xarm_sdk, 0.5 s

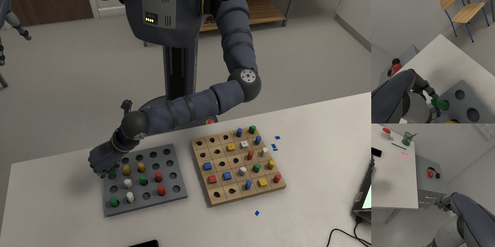R 475 -294 1062, 0 0 -100, 100 0 0, 96, tips 15 -12 123, 21 106 124, 4 106 125, -13 107 122, -28 104 102. L 622 15 806, 1 0 -100, -49 87 0, 5, tips 15 -31 124, 17 -58 126, 7 -44 69, -10 -40 61, -21 -40 55. Camera 944 346 1526, -60 -18 -78, -30 96 1
right.set_servo_cartesian([475.1, -294.4, 1061.9, -179.9, 0.0, 90.0])
right.set_gripper_position(850)
right.move_thumb(14.9, -12.0, 123.1)
right.move_index(21.1, 105.6, 124.2)
right.move_middle(3.9, 106.3, 125.3)
right.move_ring(-12.5, 106.7, 121.6)
right.move_little(-28.1, 104.4, 102.2)
left.set_servo_cartesian([622.3, 15.1, 805.8, 180.0, 0.4, -150.5])
left.set_gripper_position(42)
left.move_thumb(14.8, -30.9, 124.2)
left.move_index(17.1, -57.7, 126.1)
left.move_middle(6.6, -43.8, 69.0)
left.move_ring(-9.7, -39.6, 60.9)
left.move_little(-20.7, -39.5, 55.2)

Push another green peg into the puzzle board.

right.set_servo_cartesian([474.8, -294.4, 1062.0, -179.9, 0.0, 90.0])
left.set_servo_cartesian([588.1, 88.4, 848.5, 179.9, 0.1, -149.6])
left.set_gripper_position(0)
left.move_thumb(16.1, -45.4, 119.9)
left.move_index(18.1, -42.7, 120.1)
left.move_middle(6.7, -43.9, 64.1)
left.move_ring(-9.7, -40.6, 57.9)
left.move_little(-21.1, -40.5, 52.0)
